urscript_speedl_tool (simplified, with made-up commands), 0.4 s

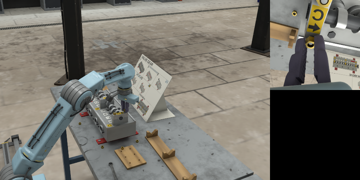R -44 737 1311, -1 100 -1, -80 0 60, 12. Base. Camera 922, 1 43 90, 100 -1 0

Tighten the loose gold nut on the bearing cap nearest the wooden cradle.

speedl(in_tool([-0.012, -0.006, 0.000, -0.01, -0.01, 2.00]), a=5)
rq_move(254)
set_base([0.000, 0.000, 0.000])
